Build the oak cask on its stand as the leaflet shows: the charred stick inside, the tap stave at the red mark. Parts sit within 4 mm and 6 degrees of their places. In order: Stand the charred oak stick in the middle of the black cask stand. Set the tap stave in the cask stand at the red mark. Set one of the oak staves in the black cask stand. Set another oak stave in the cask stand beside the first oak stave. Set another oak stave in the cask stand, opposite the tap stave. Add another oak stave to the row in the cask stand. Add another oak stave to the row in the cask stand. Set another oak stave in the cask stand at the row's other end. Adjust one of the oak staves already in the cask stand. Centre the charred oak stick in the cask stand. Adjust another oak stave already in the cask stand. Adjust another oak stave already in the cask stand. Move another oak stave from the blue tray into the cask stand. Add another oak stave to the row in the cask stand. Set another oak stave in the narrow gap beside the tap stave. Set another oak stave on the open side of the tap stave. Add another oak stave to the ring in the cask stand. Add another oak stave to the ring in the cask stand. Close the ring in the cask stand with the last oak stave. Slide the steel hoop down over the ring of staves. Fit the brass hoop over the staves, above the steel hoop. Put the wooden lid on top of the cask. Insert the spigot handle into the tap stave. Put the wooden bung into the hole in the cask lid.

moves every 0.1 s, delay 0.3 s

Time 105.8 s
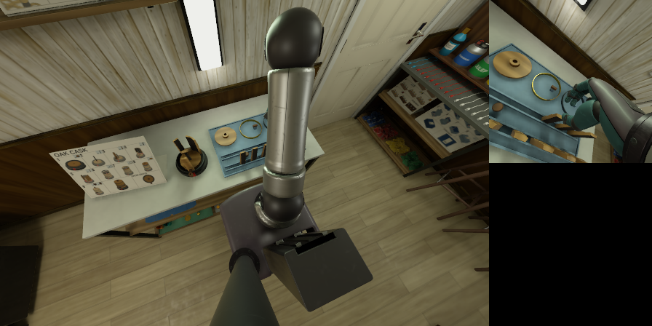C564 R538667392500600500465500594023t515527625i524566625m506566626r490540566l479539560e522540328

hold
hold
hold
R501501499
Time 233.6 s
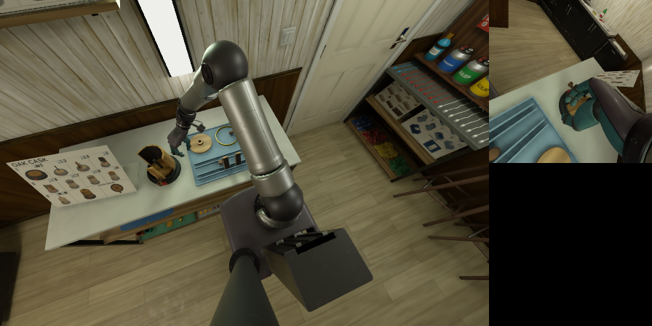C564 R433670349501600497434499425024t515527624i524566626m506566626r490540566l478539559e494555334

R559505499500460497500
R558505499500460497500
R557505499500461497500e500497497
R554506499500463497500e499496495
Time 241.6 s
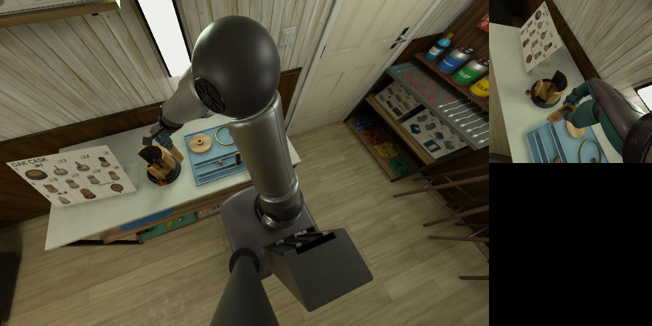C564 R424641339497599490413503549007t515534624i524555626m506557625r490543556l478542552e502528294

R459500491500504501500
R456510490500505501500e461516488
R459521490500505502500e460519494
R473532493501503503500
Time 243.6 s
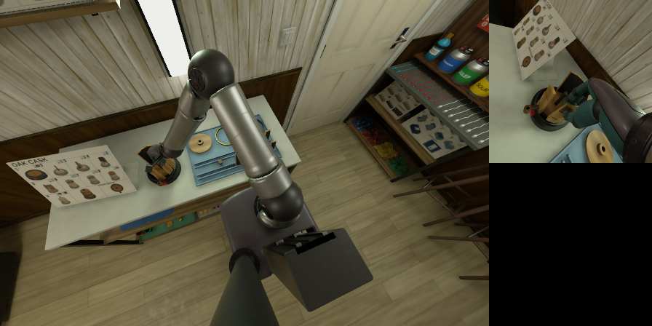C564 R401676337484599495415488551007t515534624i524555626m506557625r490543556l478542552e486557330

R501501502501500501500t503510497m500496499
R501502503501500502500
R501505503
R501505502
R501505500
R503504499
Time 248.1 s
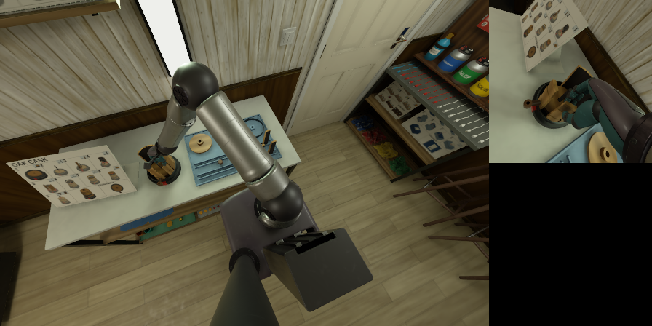C564 R398684340495599490411500545014t516533624i524561625m507561625r490540566l479539560e477561326

Rt500503499i500498499m500499499
Rt501509497i499497498m499497498r500501498l500500498
Rt501511496r500500497l501500497
Rt501510497i499496499m499496499
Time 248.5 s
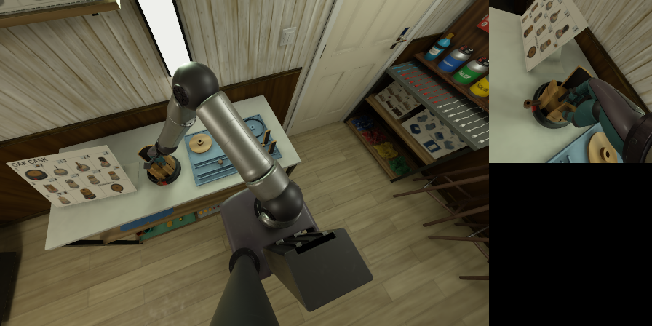C564 R398684340495599490411500545009t515533625i524556626m507557626r490540566l479539560e477561326

Rr500500497l501501497
Rt501508498r500500497
Ri499495498m500496498l500500498
Rr500500497l500500498
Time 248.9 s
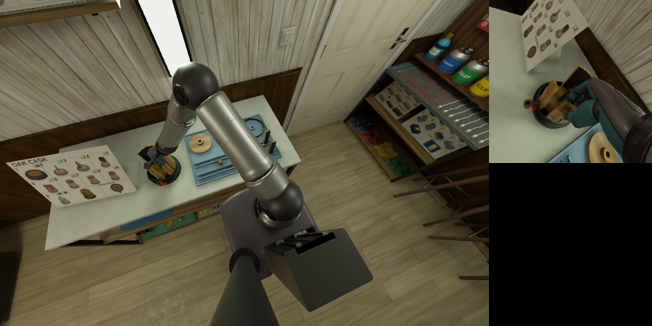C564 R398684340495599490411500545007t515535624i524557626m506557625r491540563l479539557e477561326

hold
Rr499501497l500501498
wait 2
R501497499r500501499l500501499
R502496499500499500500
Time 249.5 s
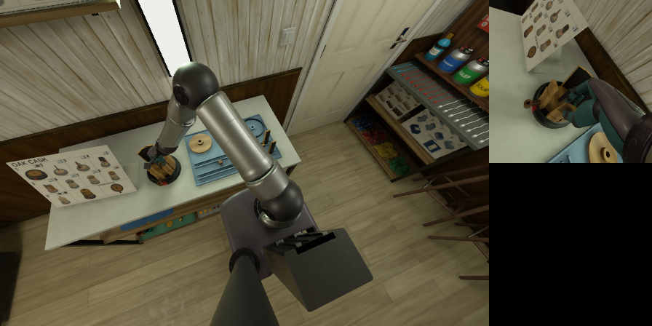C564 R398684340495599490411500545007t515535624i524557625m506557625r490541558l479540553e477561326

hold
R502498501500498500500r500501499l500500499
R502499501500497500500
R502499502500496500500
R502499502500496500500
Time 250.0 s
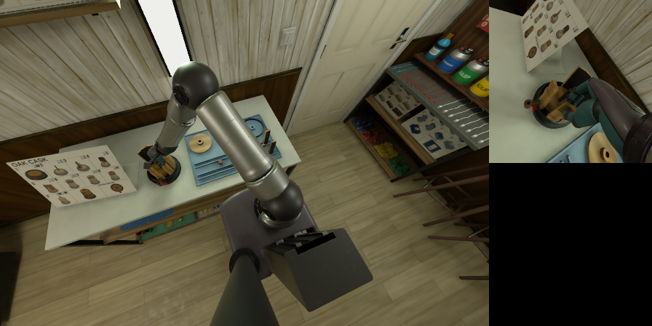C564 R398683340495599490411500545007t515535624i524557625m506557625r490542557l478541552e478560326

R502500502
R502501501500498500500
R502501499
R501501499
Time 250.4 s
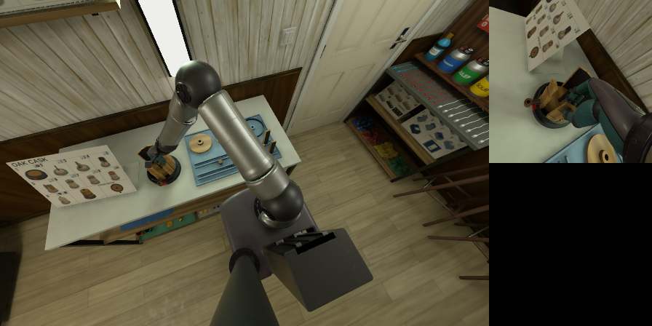C564 R399683340496599490409500541007t515535624i524557625m506557625r490542556l478541551e479561328

hold
R501500499
hold
hold
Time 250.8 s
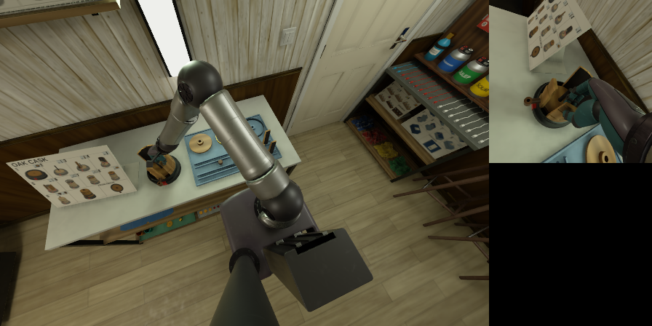C564 R399684341496599490408500540007t515535624i524557625m506557625r490542556l478541551e479562329

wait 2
Rt500505499i500498500m500499500
Rt499500500i500500501m500499500
Rt500498500i500502500m500502500
Rt500496500i500504500m500504500
Rt500493500i500509499m500509500r500499502l500500501
Rt500494500r500499504l500499504
Rt500497500i500505500m500505500l500499503
Rr500499506l501498505
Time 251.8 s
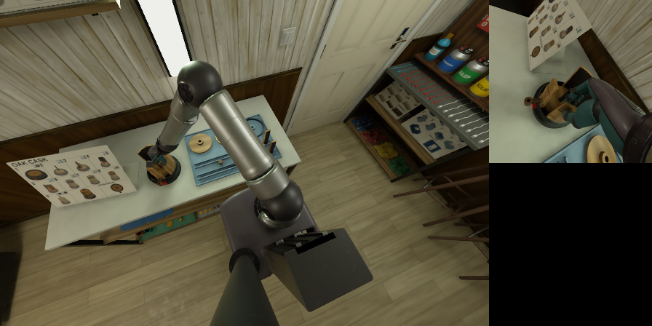C564 R399684341496599490408500540011t515532625i524559626m506558625r490542556l478541551e479562329

Rr500499505l501500503
Rr500499505
Rr500500502l500500502
Rr500500502l500499502
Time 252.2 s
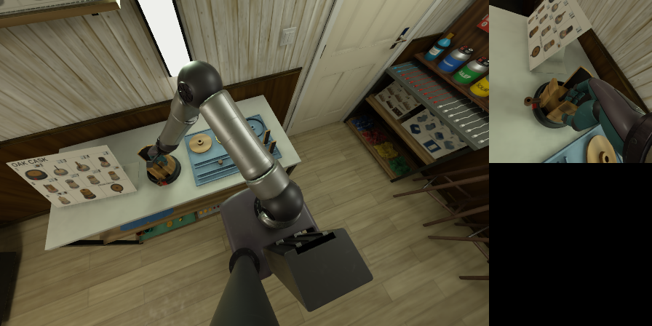C564 R399684341496599490408500540024t515527625i524566626m506566625r490541561l478540555e479562329

hold
hold
R502491499
R502480499
R501465499
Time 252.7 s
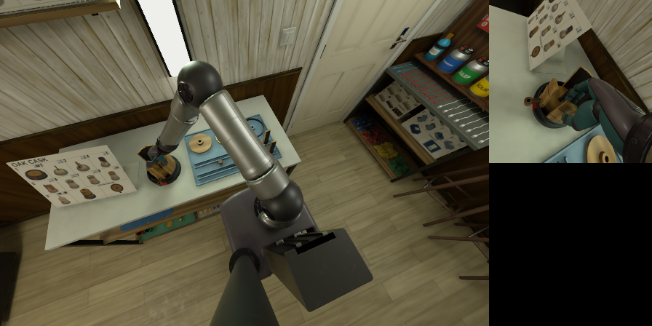C564 R399684341496599490408500540024t515528625i524566626m506566625r490540566l478539559e479562329

R504456500500499500500
R517460502501490500500
R532471504501479500500
R546486507502469500500
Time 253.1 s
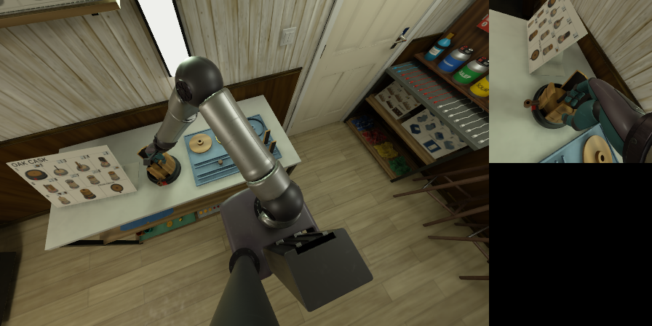C564 R399677340496599490408500539024t515528625i524566626m506566625r490540566l478539559e480558326

R553495508502464500500
R556500507502462500500e558514542
R556502507501461500500e553515534
R557503506501460501500e547516528
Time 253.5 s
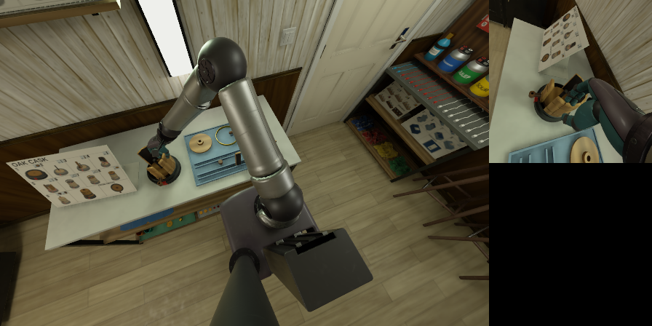C564 R409668342499600491401500516024t515528625i524566626m506566625r490540566l478539559e493551330

R557504507501460501500e542516523
R557504508501460501500
R557504508501461501500
R558504508501461501500
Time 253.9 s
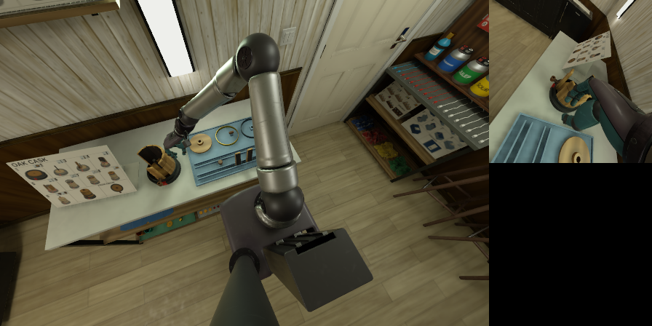C564 R427669345502600494404500472024t515528625i524566626m506566625r490540566l478539559e511555342

R558504507501461501500
R558504507501460501500
R557504507501460501500
R557504507501460501500
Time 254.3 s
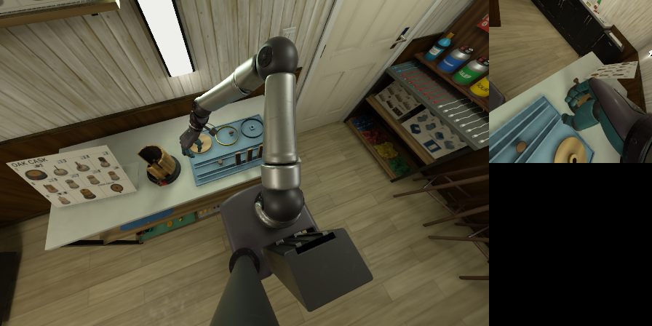C564 R446670347503600497426500432024t515528625i524566626m506566625r490540566l478539559e523560347

R557505507501460500500
R558504508500460500500
R557504507500461501500
R556504507500462501500
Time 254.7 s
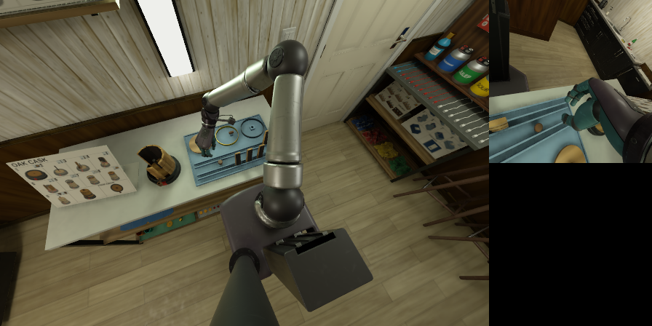C564 R465672350502600500464500407024t515528625i524566626m506566625r490540566l478539559e530562349

R552505506500464501500
R544511506500470500500
R533516505500477500500
R520519502500486500500
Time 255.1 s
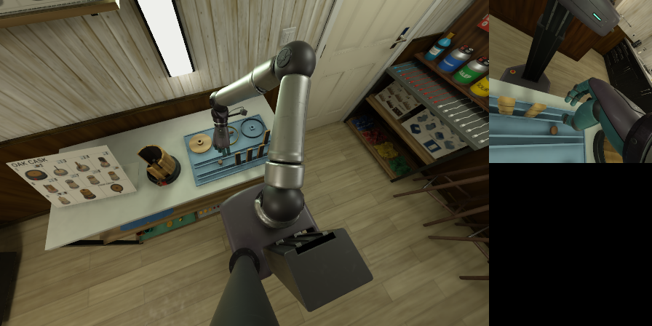C564 R484673353500600501509501400024t515528625i524566626m506566625r490540566l478539559e535563349

R510518500
R504512499500497500500
hold
hold
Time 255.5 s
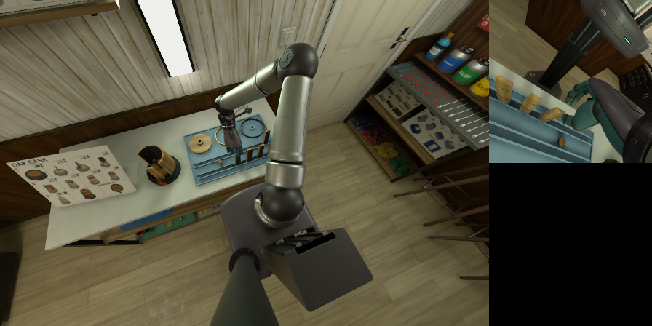C564 R494678354499600501533501406024t515528625i524566626m506566625r490540566l478539559e537564350

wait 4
R500500499
hold
hold
R499505501500500499500
R498511502
R498517502499500499500
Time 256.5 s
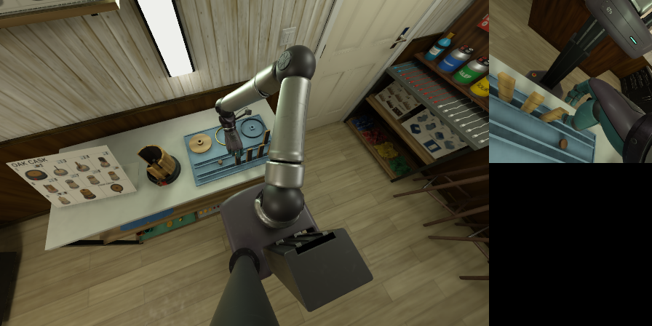C564 R495681354499600501535501406024t515528625i524566626m506566625r490540566l478539559e536566351

R499520502t500506500i500494500m500495500
R500518500
R501514499i500493500m500495500
R501508499t500505500i500493500m500495500
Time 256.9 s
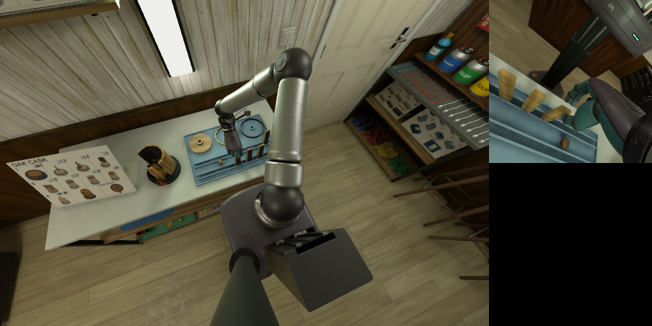C564 R494684355500600500535500406024t515528625i524566626m506566625r490540566l478539559e535569353

Rt500505500i500494500m500495500
Rt500505500i500493500m500495500
R501500499t500502499i499497499m500499499
Rt501507498i499495498m500498499r500500499
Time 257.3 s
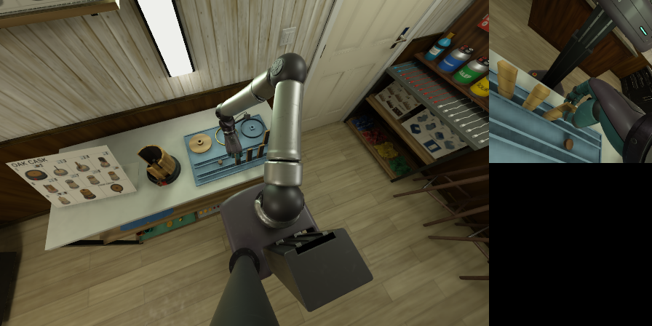C564 R494689355500600499535499406011t515534625i524559626m506560625r490540566l478539559e534573355

Rt501511496i498495497m500497498r500500497l501500497
hold
Ri499494498m500496498r500500497
Rr500500497l501501498
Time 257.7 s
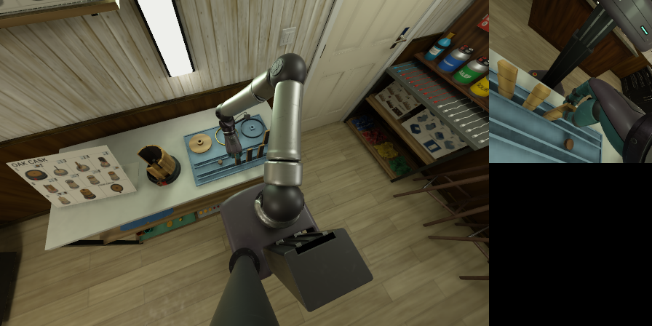C564 R494690355500600500535499406008t515534625i524556626m506558625r490540566l478539559e534573355

Rr500500497l501501498
hold
Rr500500497l500500498
hold
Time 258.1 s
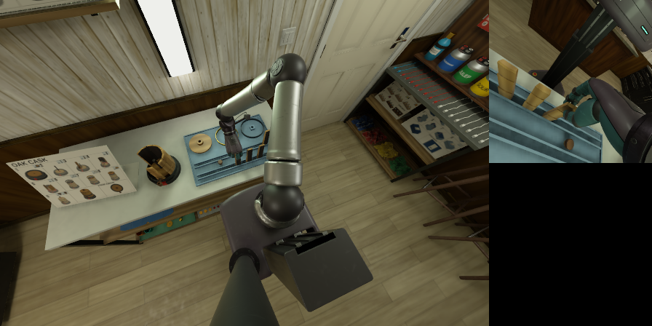C564 R494690355500600500535499406007t515535624i524556626m506558625r490540562l479539556e534573355

hold
R501491499r499501498l500501498
R501482499
R500472499
R500467498501502500500t502510498r500501499l500501499
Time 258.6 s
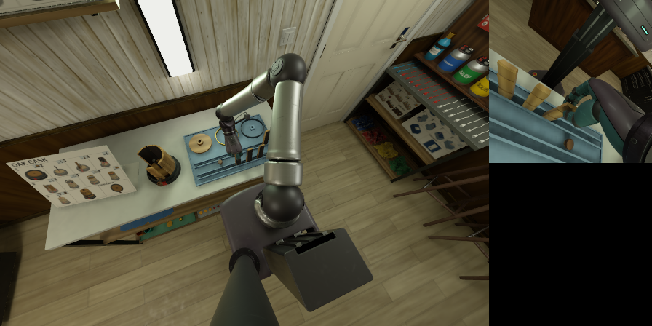C564 R494690355500600500535499406007t515535624i525556626m507558625r491540559l479540553e534573355

R497465492501509500500
R493464485501517501500
R488462479502526501500t502510497r500502499
R483462476502532501500
